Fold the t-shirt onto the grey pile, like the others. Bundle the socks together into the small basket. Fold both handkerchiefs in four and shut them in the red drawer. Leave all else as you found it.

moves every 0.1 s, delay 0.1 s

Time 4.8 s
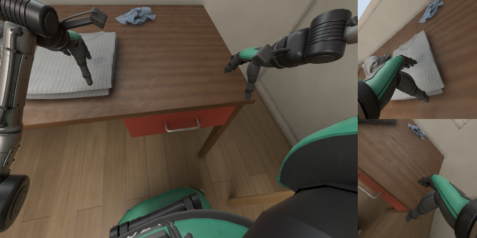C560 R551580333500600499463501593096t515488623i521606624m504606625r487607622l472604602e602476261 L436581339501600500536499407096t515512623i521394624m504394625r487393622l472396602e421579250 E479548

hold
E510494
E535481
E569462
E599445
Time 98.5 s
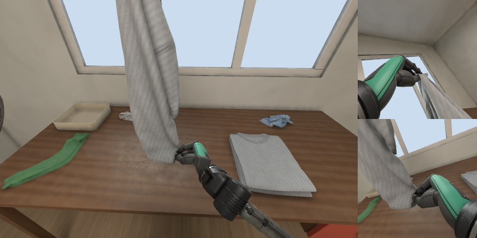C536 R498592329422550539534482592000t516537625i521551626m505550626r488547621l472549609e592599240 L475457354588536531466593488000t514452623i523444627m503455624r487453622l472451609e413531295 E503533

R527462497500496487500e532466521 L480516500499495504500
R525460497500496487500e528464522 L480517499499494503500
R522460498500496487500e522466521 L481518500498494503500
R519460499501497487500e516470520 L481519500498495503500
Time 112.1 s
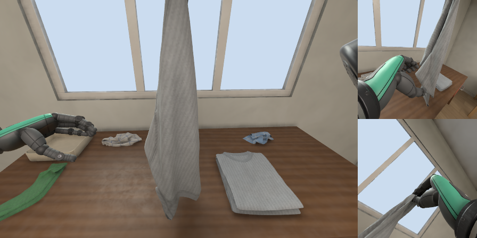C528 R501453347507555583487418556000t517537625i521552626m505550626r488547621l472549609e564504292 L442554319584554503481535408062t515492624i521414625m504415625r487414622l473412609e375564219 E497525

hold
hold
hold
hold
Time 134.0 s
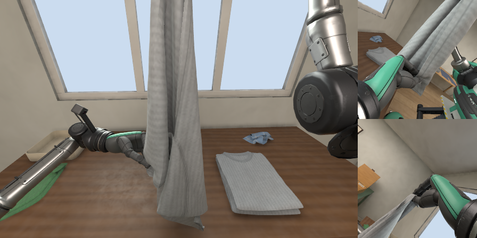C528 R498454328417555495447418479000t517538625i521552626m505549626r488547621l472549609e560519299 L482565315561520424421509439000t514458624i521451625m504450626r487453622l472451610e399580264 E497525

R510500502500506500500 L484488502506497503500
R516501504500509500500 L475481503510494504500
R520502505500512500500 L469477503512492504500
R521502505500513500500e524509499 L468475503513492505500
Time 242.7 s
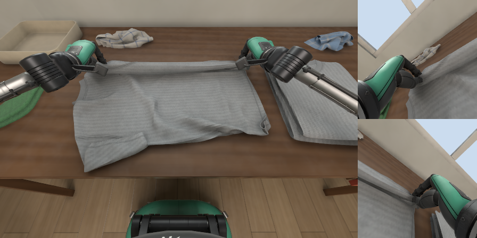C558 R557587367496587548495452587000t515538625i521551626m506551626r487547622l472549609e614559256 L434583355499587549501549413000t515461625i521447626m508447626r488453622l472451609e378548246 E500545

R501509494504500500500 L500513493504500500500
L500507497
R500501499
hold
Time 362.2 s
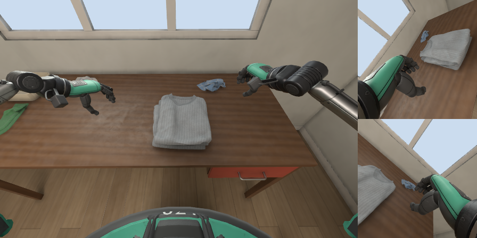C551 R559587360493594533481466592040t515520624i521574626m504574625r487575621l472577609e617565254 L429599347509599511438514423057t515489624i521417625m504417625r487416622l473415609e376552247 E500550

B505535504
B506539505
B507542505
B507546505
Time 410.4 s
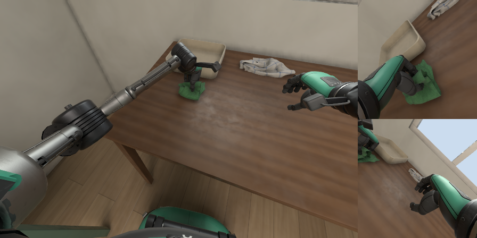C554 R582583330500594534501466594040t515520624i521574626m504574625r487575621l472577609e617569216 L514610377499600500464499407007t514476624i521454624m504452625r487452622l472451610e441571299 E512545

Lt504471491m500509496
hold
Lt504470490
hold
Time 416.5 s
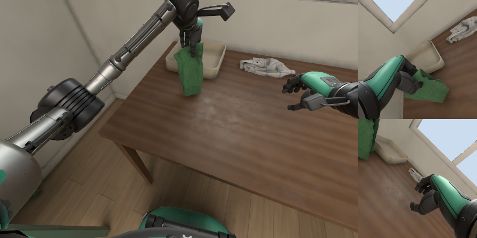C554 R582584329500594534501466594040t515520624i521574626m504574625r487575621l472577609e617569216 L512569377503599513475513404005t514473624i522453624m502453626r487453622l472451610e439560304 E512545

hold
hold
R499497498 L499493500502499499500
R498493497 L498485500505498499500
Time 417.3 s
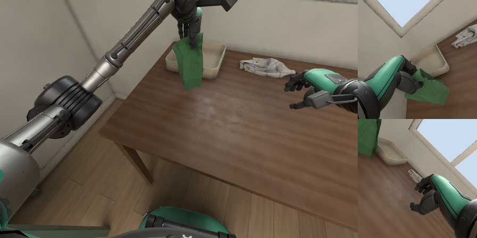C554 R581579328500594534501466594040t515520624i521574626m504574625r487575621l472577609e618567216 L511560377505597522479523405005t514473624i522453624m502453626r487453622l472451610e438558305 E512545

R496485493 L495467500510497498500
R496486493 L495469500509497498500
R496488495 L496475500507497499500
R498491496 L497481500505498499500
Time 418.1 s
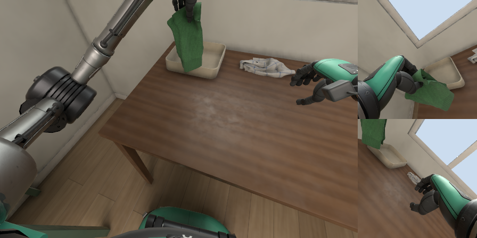C554 R578571324500594534501466594040t515520624i521574626m504574625r487575621l472577609e619564216 L508541378507591541487541410004t514472624i522453625m502452626r487453622l472451610e436554306 E512545

hold
hold
hold
B503499495
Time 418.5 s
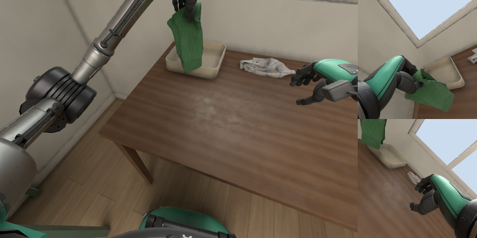C554 R578571324500594534501466594040t515520624i521574626m504574625r487575621l472577609e619564216 L508541378507591541487541410004t514472624i522453625m502452626r487453622l472451610e437554306 E512545

B509498480
B517496463
B523495453
B523494454
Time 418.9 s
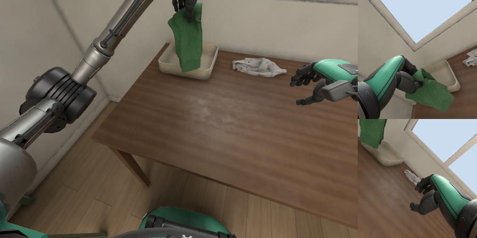C554 R578571324500594534501466594040t515520624i521574626m504574625r487575621l472577609e620564217 L508541378507591541487542410004t514472624i522453625m502452626r487453622l472451610e437554307 E512545

B517496465
B508498483
hold
hold
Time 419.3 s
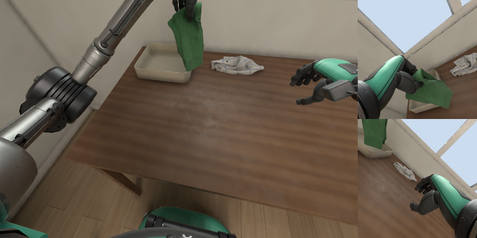C554 R578572323500594534501466594040t515520624i521574626m504574625r487575621l472577609e618564215 L508542378506591540487541410004t514472624i522453625m502452626r487453622l472451610e436554305 E512545

hold
hold
hold
hold
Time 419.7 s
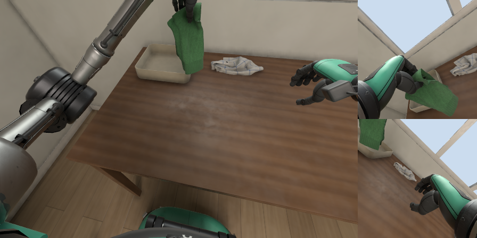C554 R578571324500594534501466594040t515520624i521574626m504574625r487575621l472577609e619564216 L508541378507591541487541410004t514472624i522453625m502452626r487453622l472451610e437554306 E512545

hold
hold
L500500500
hold
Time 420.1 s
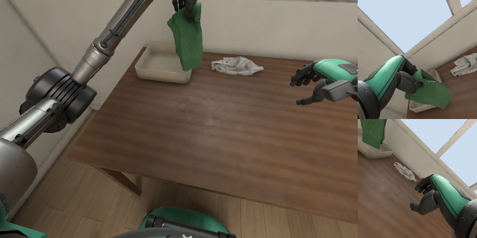C554 R578571324500594534501466594040t515520624i521574626m504574625r487575621l472577609e620564216 L508541378507591541487541410004t514472624i522453625m502452626r487453622l472451610e437554306 E512545

R500502500 L500502500e503505500
R500508500e498512502 L500508500e513521498
R500516500499500500500e497523503 L501517501e522538498
R500520501e497528504 L501520501e526544498
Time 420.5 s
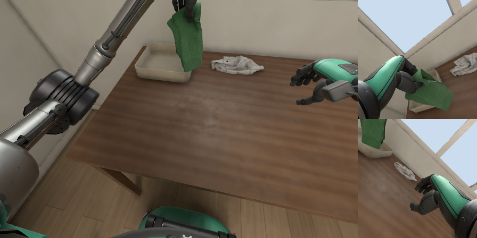C554 R578571323500594534501466594040t515520624i521574626m504574625r487575621l472577609e619565216 L508541378507591541487541410004t514472624i522453625m502452626r487453622l472451610e439557305 E512545

R500515501500500500500e498525503 L500515500e525538498
R500505499501500500500e498517502 Le523525496
Re498507501
L500497497e507502498
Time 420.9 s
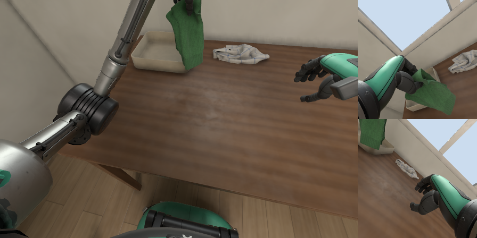C556 R577570320500594534501466594040t515520624i521574626m504574625r487575621l472577609e617567213 L507540374507591540487541410004t514472624i522453625m502452626r487453622l472451610e448564300 E512545

hold
L500501500
hold
hold
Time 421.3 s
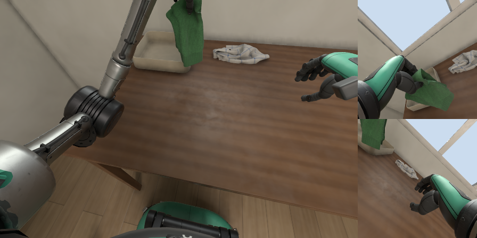C556 R577569320500594534501466594040t515520624i521574626m504574625r487575621l472577609e617567214 L507539374507591541487541410004t514472624i522453625m502452626r487453622l472451610e450565300 E512545

hold
hold
R500499500
hold
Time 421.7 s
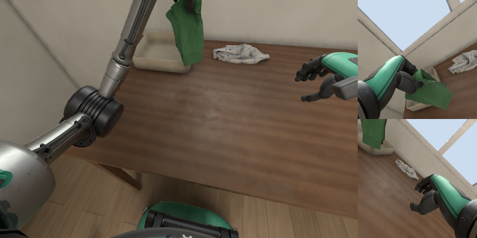C556 R577569320500594534501466594040t515520624i521574626m504574625r487575621l472577609e617567214 L507539374507591541487541410004t514472624i522453625m502452626r487453622l472451610e450565300 E512545

hold
hold
L499499501
L494498505500501500500e491497502
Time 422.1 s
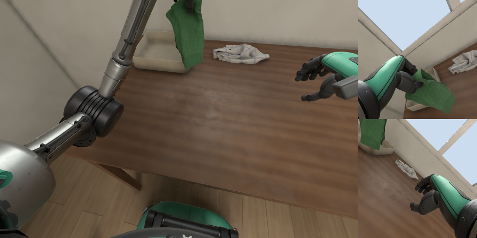C556 R577569320500594534501466594040t515520624i521574626m504574625r487575621l472577609e617567214 L507539374507591541487541410004t514472624i522453625m502452626r487453622l472451610e450565300 E512545

L488498510501502500500e486496503
L481497517501504500500
L478497522501505500500
L477497525502505500500
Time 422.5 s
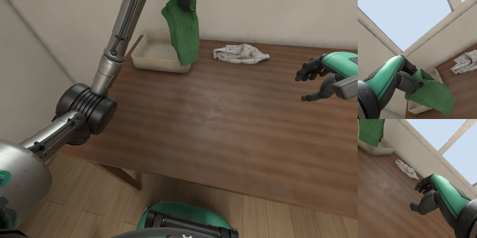C556 R577569320500594534501466594040t515520624i521574626m504574625r487575621l472577609e617567214 L502538379508591541484542411004t514472624i522453625m502452626r487453622l472451610e445564301 E512545

L477498526502505499500
L479498526502505499500
L481498526502505500500
L483498527503505500500
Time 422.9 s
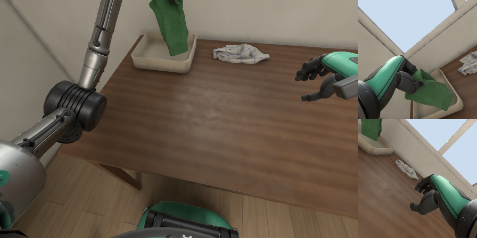C556 R577569320500594534501466594040t515520624i521574626m504574625r487575621l472577609e617567214 L493538390511590542478544413004t514472624i522453625m502452626r487453622l472451610e440562302 E512545

L483499527503505499500
L485500527502504499500
L487500529503504499500
L489501532504504499500
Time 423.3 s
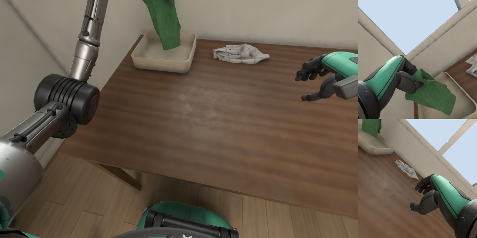C556 R577569320500594534501466594040t515520624i521574626m504574625r487575621l472577609e617567214 L486538402515589544472546416004t515472624i522453625m502452626r487453622l472451610e438558303 E512545

L489503535504504499500
L491504537504504498500
L492506536504504498500
L494508530505504498500
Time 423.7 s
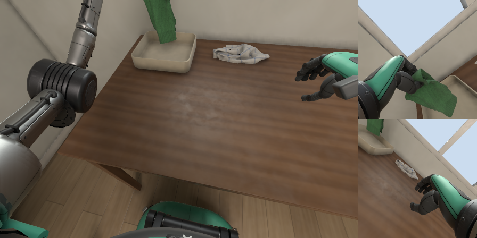C556 R577569320500594534501466594040t515520624i521574626m504574625r487575621l472577609e617567214 L481539417519586547467551420004t515472624i522452625m502452626r487453622l472451610e440550306 E512545

L497509524505503499500
L499513516503502499500
L501518510
L502527506501500500500
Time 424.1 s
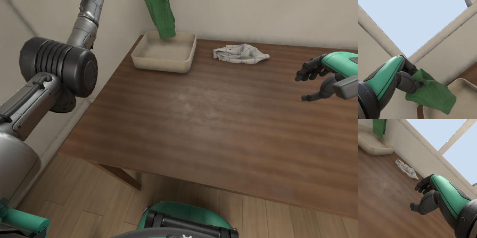C556 R577569320500594534501466594040t515520624i521574626m504574625r487575621l472577609e617567214 L480543428524583550464555425004t515471624i522452625m502452626r487453622l472451610e444542308 E512545

L502532504
L501531503
L500523502
L500513500
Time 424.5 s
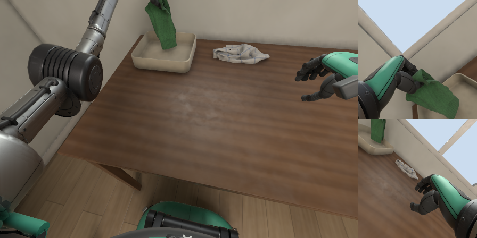C556 R577569320500594534501466594040t515520624i521574626m504574625r487575621l472577609e617567214 L480555430524583551464556425004t515471624i522452625m502452626r487453622l472451610e445545308 E512545

hold
hold
hold
hold
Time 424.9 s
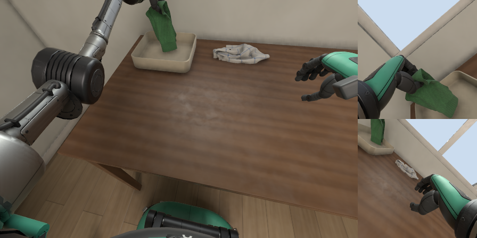C556 R577569320500594534501466594040t515520624i521574626m504574625r487575621l472577609e617567214 L480559430524583551465556425004t515471624i522452625m502452626r487453622l472451610e445546307 E512545

hold
L501499500
hold
hold
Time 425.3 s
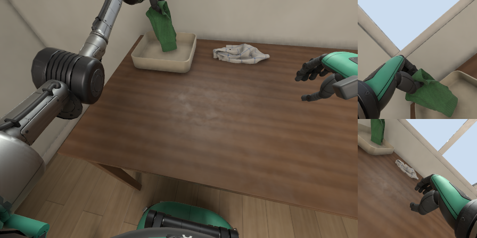C556 R577569320500594534501466594040t515520624i521574626m504574625r487575621l472577609e617567214 L480559430524583551465556425004t515471624i522452625m502452626r487453622l472451610e445546307 E512545

hold
hold
hold
L499502497
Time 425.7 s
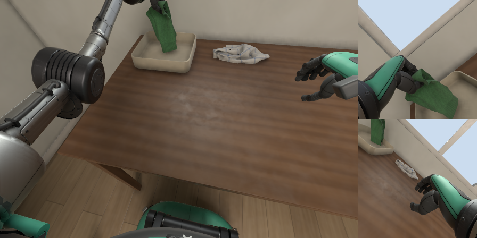C556 R577569320500594534501466594040t515520624i521574626m504574625r487575621l472577609e617567214 L480559430524583551464556425004t515471624i522452625m502452626r487453622l472451610e445546307 E512545

L499506494499501501500
L498511491497501501500
L498512489497501501500
L497514488497502502500
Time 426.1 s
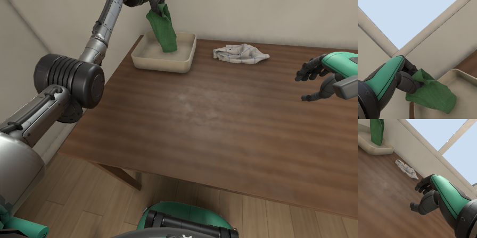C556 R577569320500594534501466594040t515520624i521574626m504574625r487575621l472577609e617567214 L480561428523584549463554424004t515472624i522452625m502452626r487453622l472451610e444550306 E512545

L497514488496502502500
L497514488496501502500
L498514488496501502500
L498514487497502501500
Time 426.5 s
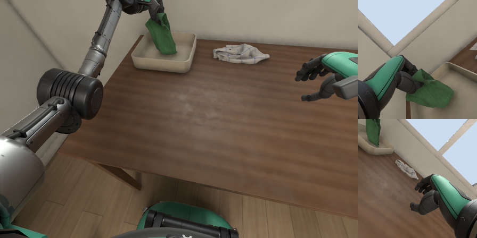C556 R577569320500594534501466594040t515520624i521574626m504574625r487575621l472577609e617567214 L479568423522587544460549422004t515472624i522452625m502452626r487453622l472451610e441557304 E512545

L498514488497502501500
L497515488496501502500
L497514488496501502500
L498511490497501501500
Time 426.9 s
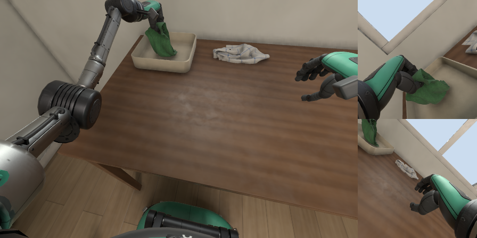C556 R577569320500594534501466594040t515520624i521574626m504574625r487575621l472577609e617567214 L478574417520590539458544421004t515472624i522452625m502452626r487453622l472451610e438562301 E512545

L499507493498501501500
L499504496
hold
hold
